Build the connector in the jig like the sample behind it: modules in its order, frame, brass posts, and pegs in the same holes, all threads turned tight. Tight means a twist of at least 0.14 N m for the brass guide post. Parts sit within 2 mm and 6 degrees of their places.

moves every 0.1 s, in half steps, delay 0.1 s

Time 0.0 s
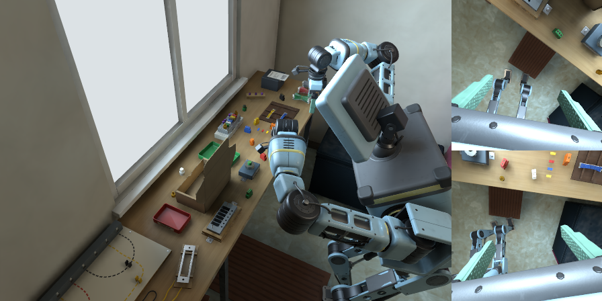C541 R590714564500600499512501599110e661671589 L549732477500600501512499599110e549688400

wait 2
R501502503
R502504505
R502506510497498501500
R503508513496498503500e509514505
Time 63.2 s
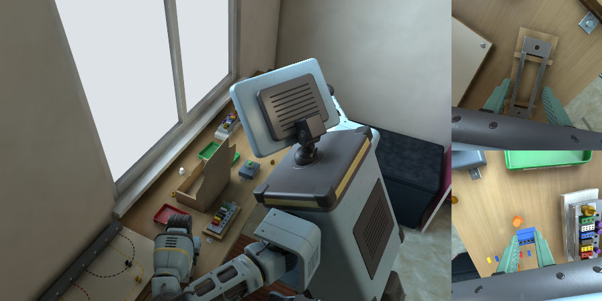C541 R525761585499600500410499543025e601709573 L463781418500600500600500492054e466715341

R500492390
R499492389498502499500
R499494389e485492499
R499494389
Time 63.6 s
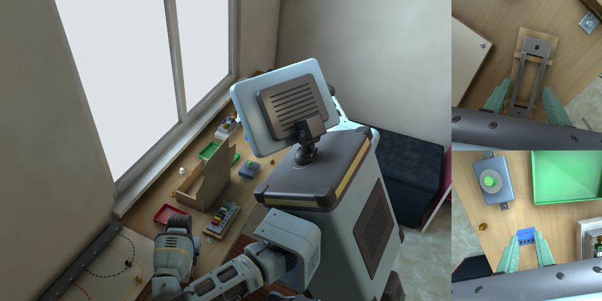C541 R525759561500600500410500544025e602710573 L463781418500600500600500492054e466715341

R498492391
R496492390
R491492390499502502500
R484498391e433494486
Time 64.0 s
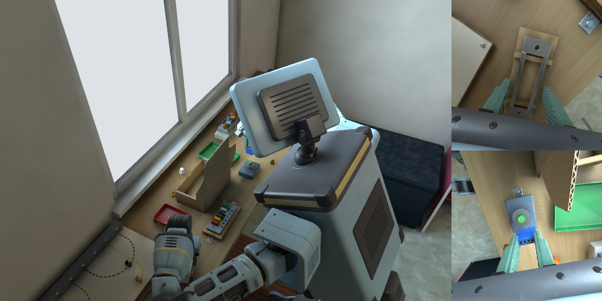C541 R525757537500600500410500544025e595708572 L463781418500600500600500492054e466715341

R479504392e422496480
R471508395e414500474
R465510397e405504462
R457510399e402504454
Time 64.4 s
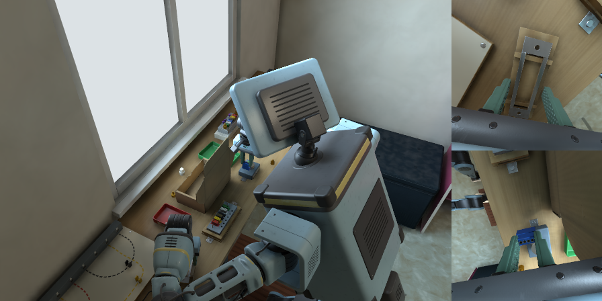C541 R520758514499600500410499544025e579708568 L463781418500600500600500492054e466715341

R452510401498502499500e402502445
R448510404e408500439
R447510406
R445510406
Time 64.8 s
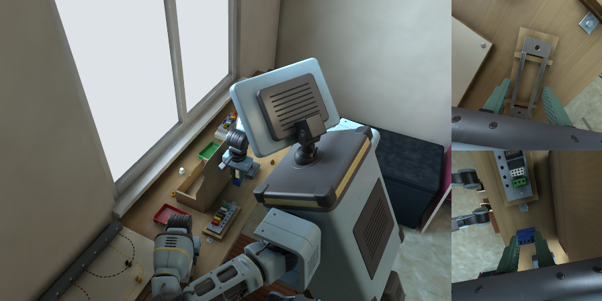C541 R509760493500600500411500545025e558708557 L463781418500600500600500492054e466715341

R445512406
R447518410499502502500
R453528420
R471542451e469516455
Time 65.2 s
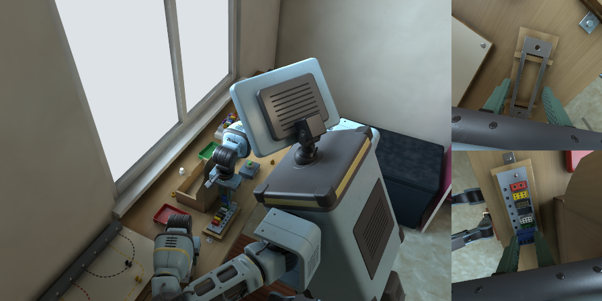C541 R498764473500600500411500546025e541710540 L463781418500600500600500492054e466715341

R489550483
R498532499
R500512500
R500500500
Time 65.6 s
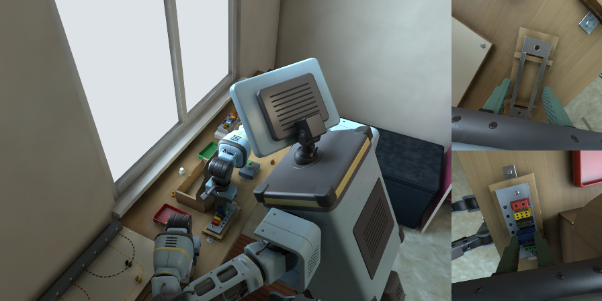C541 R495771468500600499411500546025e537714534 L463781418500600500600500492054e466715341

hold
hold
hold
R499506502 L500506500
R499512502 L499512502500502500496
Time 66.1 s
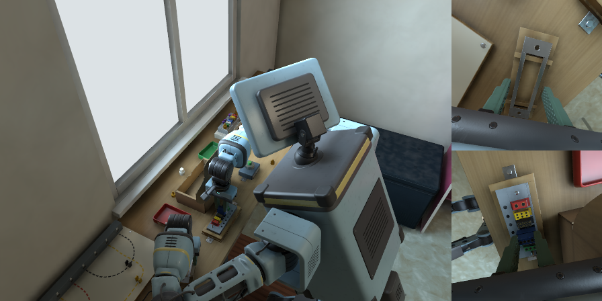C541 R495772468499600499411500546025e537714534 L463781418500600500600500492054e466715341

R499514502 L501512503
R500510500 L502508501
R502510501 L500504500
R503512499 L500502500
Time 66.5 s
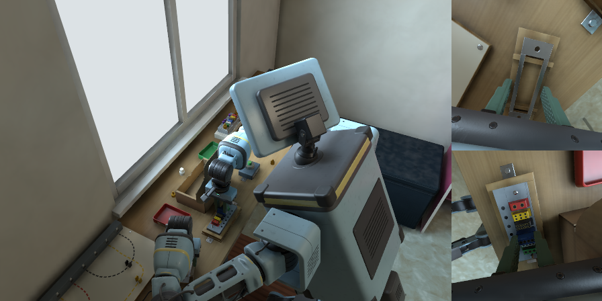C541 R495774469499600499411500546025e537716534 L463784418500600500600500491050e466716342

R500508500
hold
hold
R500500500 L500500500500500500460
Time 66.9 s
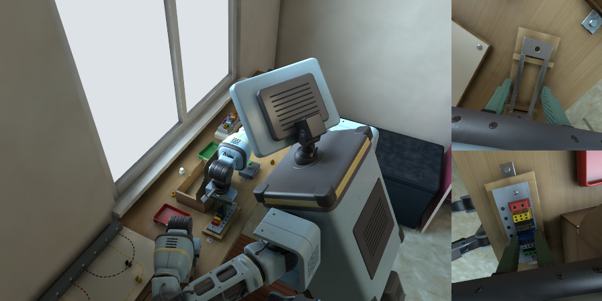C541 R495775469500600499411500546025e537717534 L463784418500600500600500491050e466716342

L500500500500500500460
L500500500500500500460
L500500500500500500490
R500502500 L500500500500500500490
R500510500 L500500500500500500490
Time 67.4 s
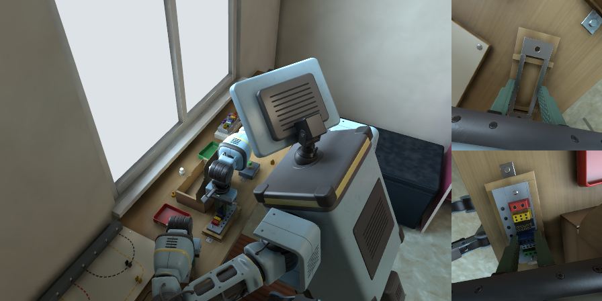C541 R495776469500600499411500546025e537717534 L463784418500600500600500491040e466716342

R500518500
R500518500
R500516500
hold
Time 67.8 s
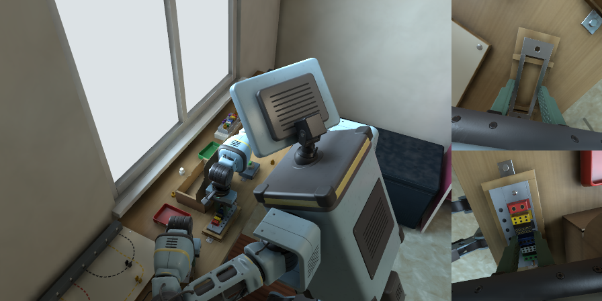C541 R495779469499600499411500546025e537718534 L463784418500600500600500491040e466716342

hold
R500504500500500500510
R500504500500500500508
hold
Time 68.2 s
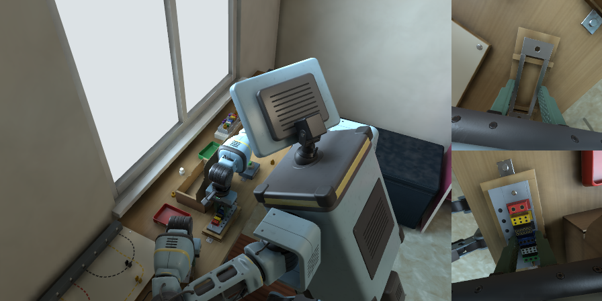C541 R495779469500600499411500546034e537719534 L463784418500600500600500491040e466716342

hold
R502496501 L499496502
R502474501500498500500 L499474502500502500500
R505452507 L502446505500506500500
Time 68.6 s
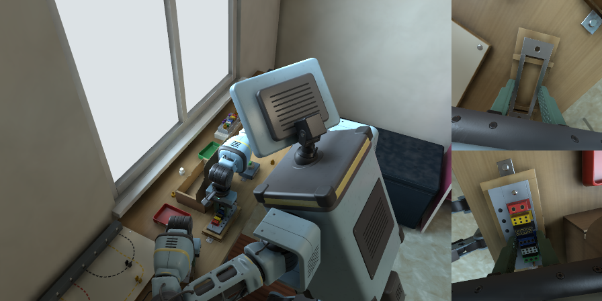C541 R495779469500600499411500546033e537719534 L463783418500600500600500491040e466716342

R524450532500496500500 L514428521500512500500
R542462562500494500500e542472562 L526422541500516500500
R554478579500492500500 L541442564498518499500
R560490585500492500500 L553468581498518499500e457490588
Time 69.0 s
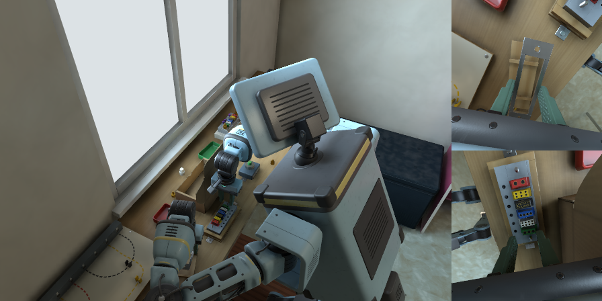C541 R501769478499600499409500542033e542713542 L467768424500600500598500481040e464712345

R562498586501492498500 L556490587500518500500e460494601
R562498586501492498500 L558498588500516500500e467498609
R560498585501494498500 L558500588500516500500
R559498587500494500500 L558498588502518501500
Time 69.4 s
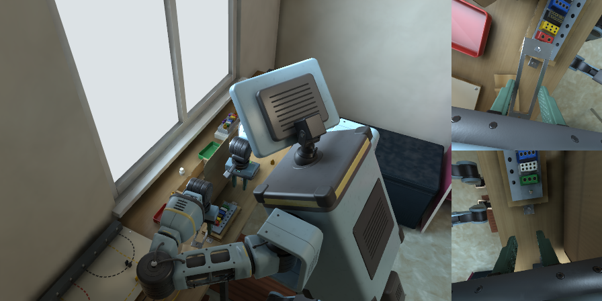C541 R515769496500600499407500537033e558712557 L480766443500600499595500469040e455711367

R561500587500492500500 L558500588502518501500
R562498586501492498500e603494544 L557500586501518498500
R562498586501492498500e607490537 L544510572501514498500
R562500586500492500500e612492528 L526520554500510500500e508508563
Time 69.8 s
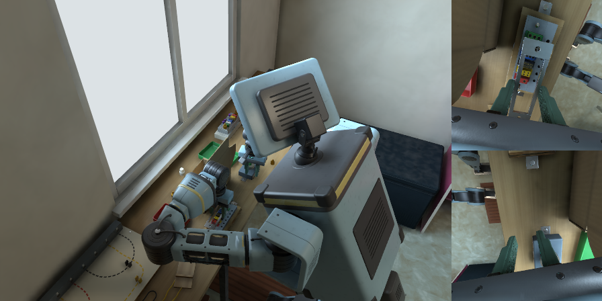C541 R528768515500600499405500532033e580712569 L492766462500600499590500456040e454712392

R560500585500494500500 L506536532e506514532
R560500585503494499500 L492542516e503518508
R560504585501492498500 L493532505
R560506585500492500500
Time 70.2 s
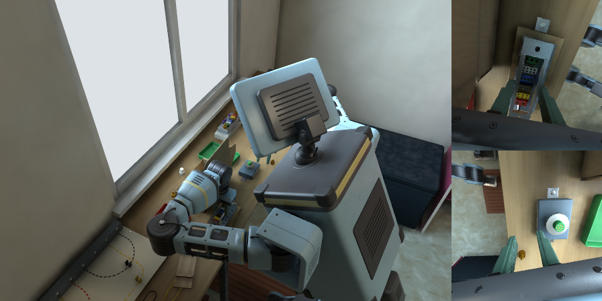C541 R541768534500600499404500526033e605711573 L493774468500600499589500454040e455716401

R555520578500494500500 L500500500
R546536564501494498500
R528548541501494498500 L498500499
R514550521502496501500
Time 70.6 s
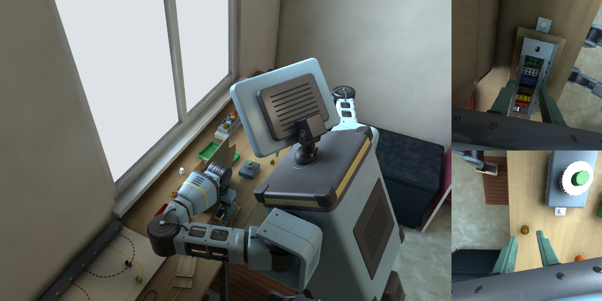C541 R552774549500600499402500522033e625712571 L493774468500600499589500454040e455716401

R505532507502498501500
hold
R500502500
hold
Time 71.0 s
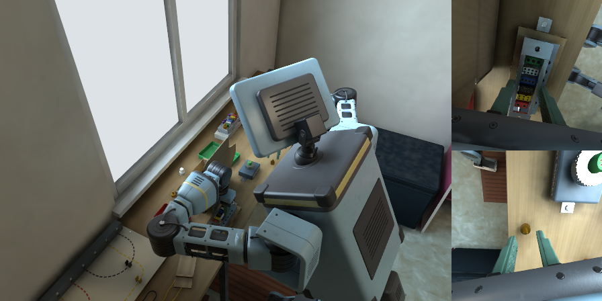C541 R553779550499600500402499520033e627714571 L493774468500600499589500454040e455716401

hold
R500500496 L499502502
R500504491 L499506502
R499514493 L500506500
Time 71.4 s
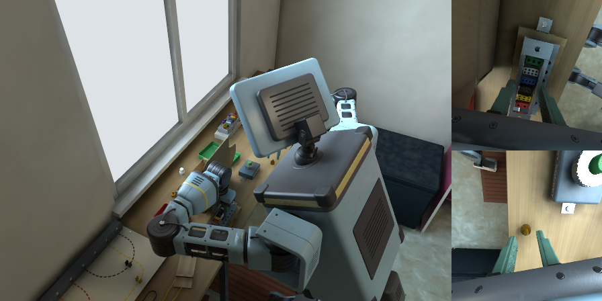C541 R553780550499600500402499520033e627714571 L493775468500600499589500454040e455716401

R499522497500500500495 L500506500
R500526500 L500506500
R500524500 L500510500
R500516500 L502512501
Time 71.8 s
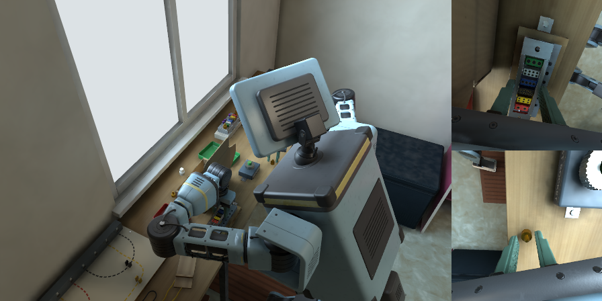C541 R553785549499600499402500520028e626715571 L493776468500600499589500454040e455717401

L500514500
R500502500 L500508500
hold
hold
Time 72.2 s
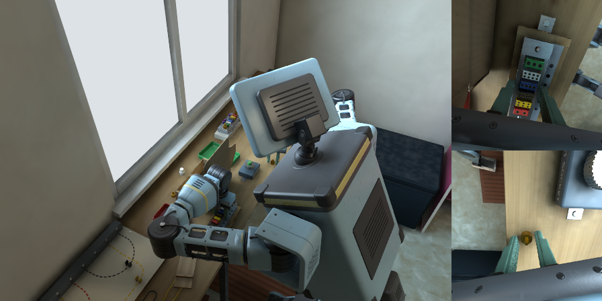C541 R553786549499600500402499520028e626716571 L493779468500600499589500454040e455719401

R500500500500500500472
hold
hold
hold
L500500500
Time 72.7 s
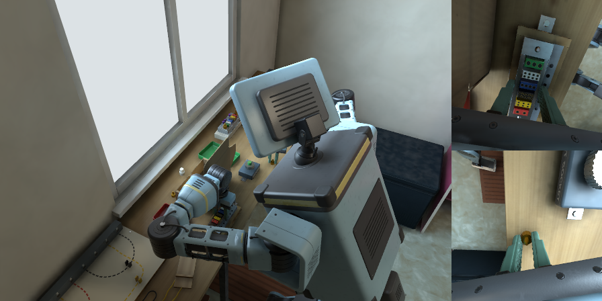C541 R553786549499600500402499520016e626716571 L493778468500600499589500454040e455719401

L500504500
L500508500
L500506500
hold
hold
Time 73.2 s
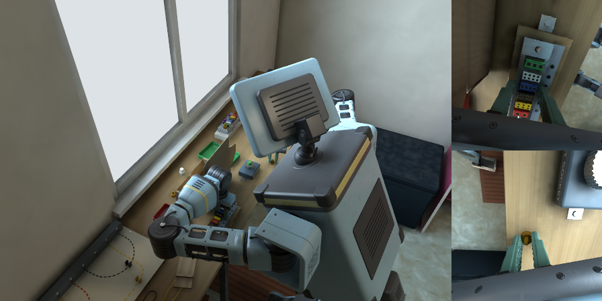C541 R553786549499600500402499520016e626716571 L493780468500600499589500454040e455719401

L500502500500500500510
L500502500500500500508
hold
hold
R500486500 L500488500
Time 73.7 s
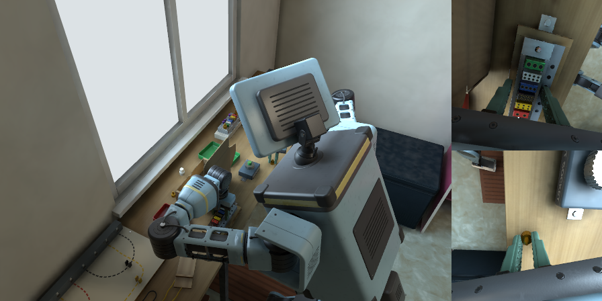C541 R553786549499600500402499520016e626716571 L493780468500600499589500454048e455720401

R498460499500498500500 L503470499
R492436489500496500500e492474503 L506452496
R480422474500494500500e478474507 L512442490
R466428453500492500500e448480509 L506440483500494500500
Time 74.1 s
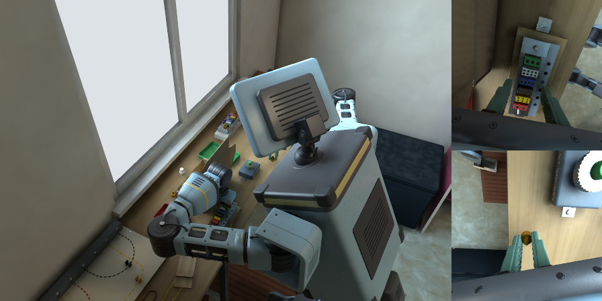C541 R552778548499600500402499519016e626713571 L494774468500600499589500454048e455717401

R451452434498490499500 L492444480500480500500
R441474422498492499500 L477452475500470500497
R436490418500492500500 L465454471500464500500e494468454
R437498416500492500500 L460464464500464500500
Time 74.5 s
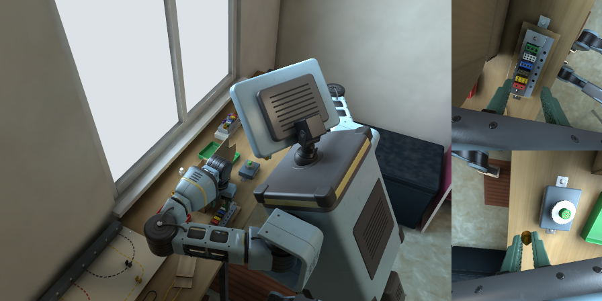C541 R543767536500600499401500512016e611710573 L492762464500600500594500466048e454711397

R437500416500492500500 L453480460500464500500
R437502416500492500500 L447494459500462500500
R437500416500492500500e389500467 L443502462500462500500
R437500416499492502500e396496462 L440506467500462500494
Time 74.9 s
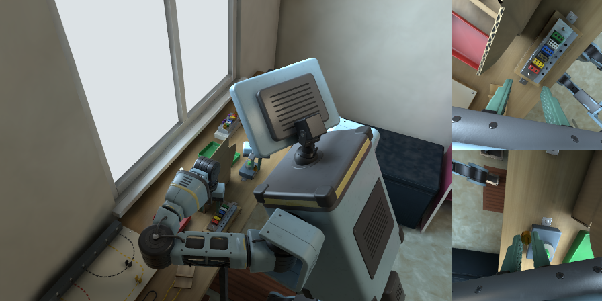C541 R529767517500600500400500506016e585711570 L482757455500600500600500493046e453707384

R436500418499492502500e399498452 L439508475500462500500
R436500418500490500500e405502449 L436506485500462500500
R436498415499490502500e410500443 L433506495499464502500
R439502417497492501500e417502437 L434508506499464502497
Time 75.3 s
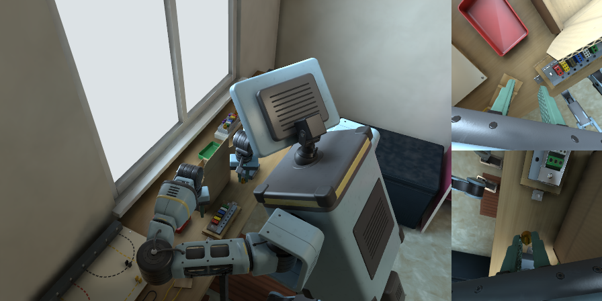C541 R515767499500600500400500500016e563710560 L469758450501600500598499522040e454708374

R440504420500492500500 L436506519500462500500
R451516437500494500500 L441508532500462500500
R472534463499494502500 L445508541499462502500
R488536485 L453508548499462502497
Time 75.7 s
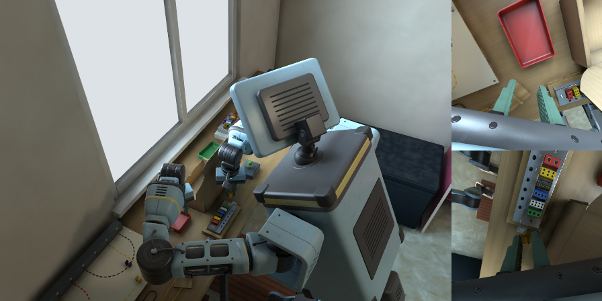C541 R503768482501600500400501494016e546712547 L455759454501600500588499548037e454709377

L461508554500464500500e498496553
R500504500 L465508559502464501500
L471508561501462503500
L479510563499462502500
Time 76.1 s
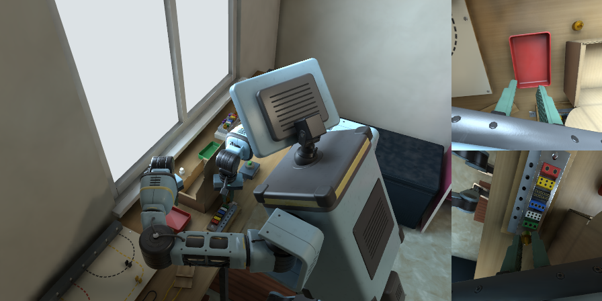C541 R501773480500600499400500492016e545715545 L446761465501600500571500571034e453709388

L484514566500462500500
L489516569502464501500
L493516571501468503500
L493518580499478502500
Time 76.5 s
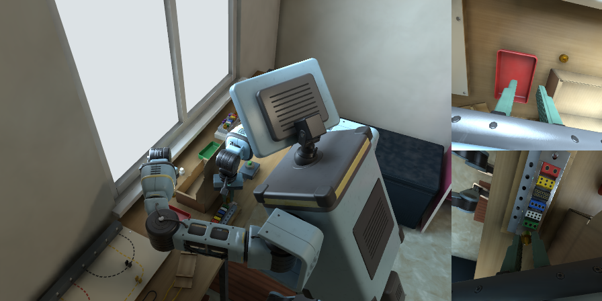C541 R501773481500600499400500492016e545715545 L442764479501600500548500588034e455711403

L494522591500490500500
L496530583
L497538559
L498534530
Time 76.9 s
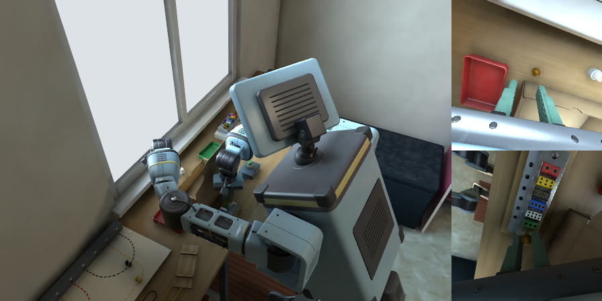C541 R501773481500600499400500492016e545715545 L441769497501600499538500593034e463713424

L499516511
hold
hold
R499502502
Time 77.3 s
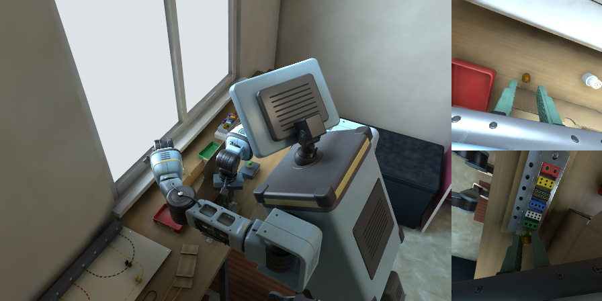C541 R501773480500600499400499492016e545715545 L440773501501600500538500592034e466716429

R498506504
R499506502
R500506500
R500506500
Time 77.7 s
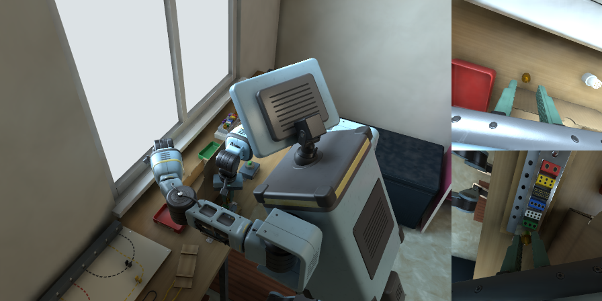C541 R501774481500600499400499492016e545715545 L440773501500600500538500592034e466716429

R500508500
R500508500
R500510500
hold
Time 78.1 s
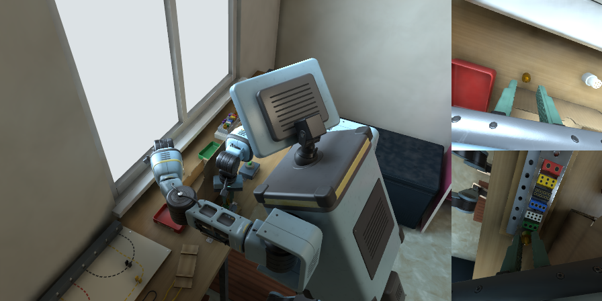C541 R501776481500600499400500492017e545716545 L440773501500600500539500592034e466716429

hold
R499502502500546500500e500498500
R499502502500594500500
R499500502500612500500
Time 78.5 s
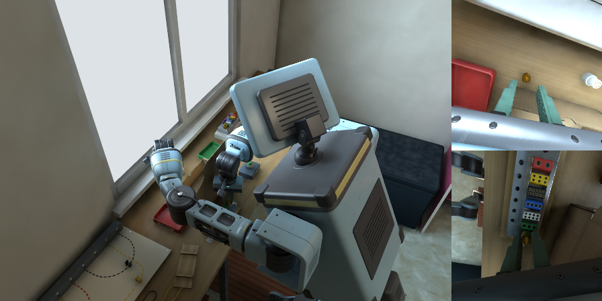C541 R501776481500600499401500515016e545716545 L440773501500600500538500592034e466716429

R499500502500612500500
R499500502500612500500e502508501
R499500502500612500500
R499500502500612500500e502508501
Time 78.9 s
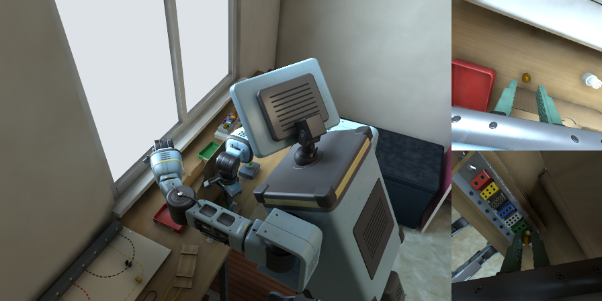C541 R501776481500600500445500583016e545718545 L440773501500600500539500592034e466716429

R499500502499612502500
R498500504499612502500e502508501
R498500504500614500500
R498500504500614500500
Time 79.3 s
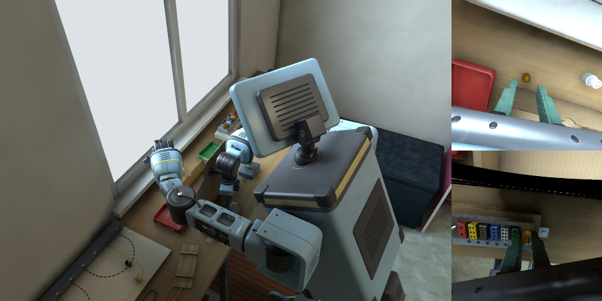C541 R501776480500600500525500597016e545720545 L440773501501600500539500592034e466716429

R500500504502612501500e501510498
R500500504502612501500
R500500504500612500500
R500500504502612501500e501510498
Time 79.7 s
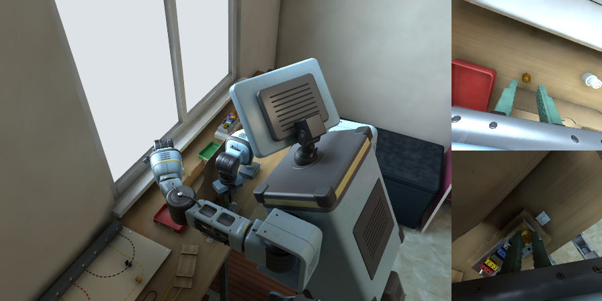C541 R501776480500600500589500546016e545723544 L440773501501600500538500592034e466716429

R500500504502606501500
R500500504502566501500
R500500504502524501510
R500500504502504501508
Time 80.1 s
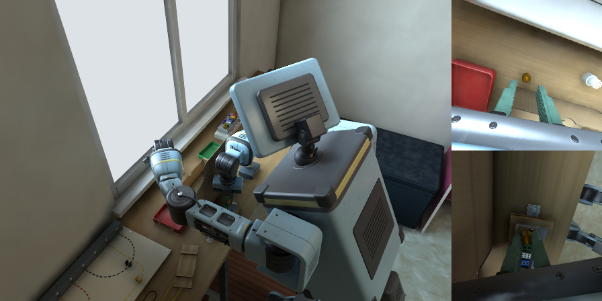C541 R501776480501600500599500488016e546726544 L440773501501600500539500592034e466716429

R501500503500500500500
hold
hold
R501498498
R500498500500492500500
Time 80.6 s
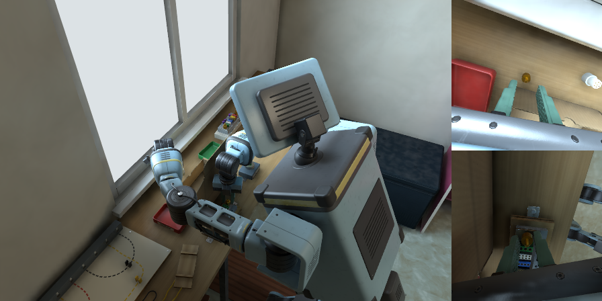C541 R501776481501600500599500487024e546726544 L440773501501600500539500592034e466716429

R500498500500454500500
R500500500500420500500e498484504
R500504500500438500500
R500508500
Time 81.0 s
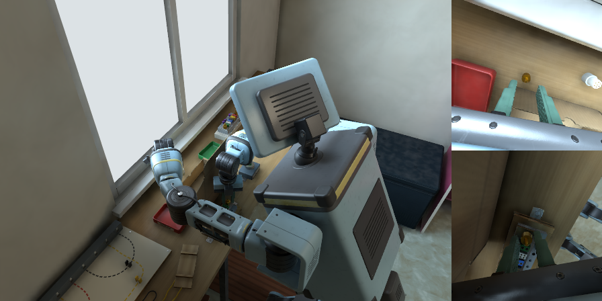C541 R501776481500600500598500519024e546724544 L440773501500600500539500592034e466716429

R500506500500496500500
hold
hold
R500500500
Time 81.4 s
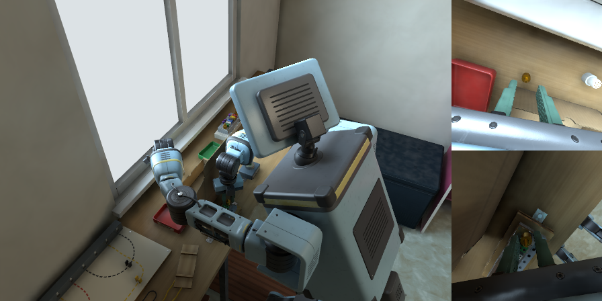C541 R501776481500600500596500529024e546724544 L440773501500600500539500592034e466716429

R500498500500494500500
R498496499500460500500
R498498499500422500500
R500500500500404500500
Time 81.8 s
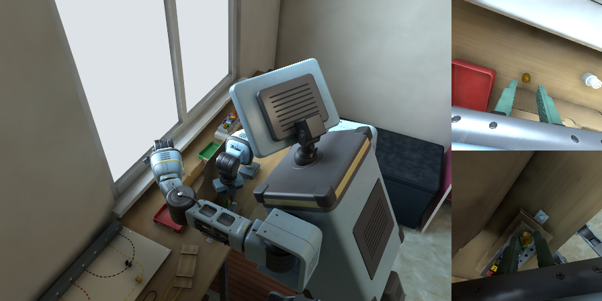C541 R501776481500600500588500548024e546724544 L440773501501600500539500592034e466716429

R500500500501402498500e499484502
R500500500501402498500
R500498500500400500500
R500500500500400500500
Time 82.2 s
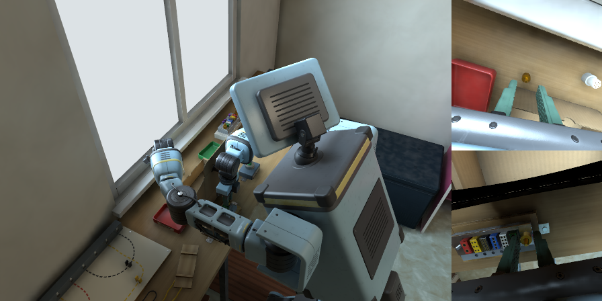C541 R501776481500600500533500595024e545721544 L440773501501600500538500592034e466715429

R500500500500402500500e499486502
R500500500500402500500
R500500500500400500500
R500500500500400500500
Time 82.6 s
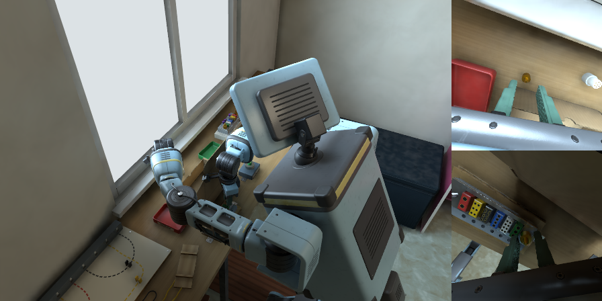C541 R501776481499600500460500592024e545719545 L440773501501600500539500592034e466716429

R498500499500402500500e496486498
R500500500502402501500
R500500500502408501500
R500498500500442500500
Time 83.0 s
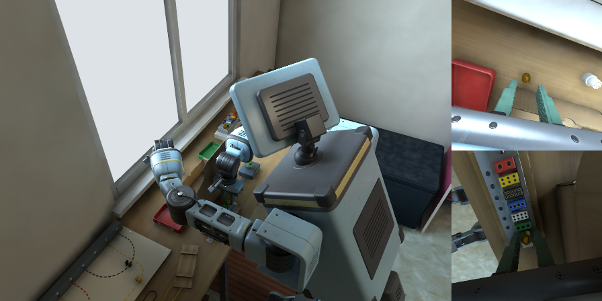C541 R501776481499600500409499541024e545717545 L440773501501600500539500592034e466716429

R500500500500478500500
R500500500
R500500500500500500475
hold
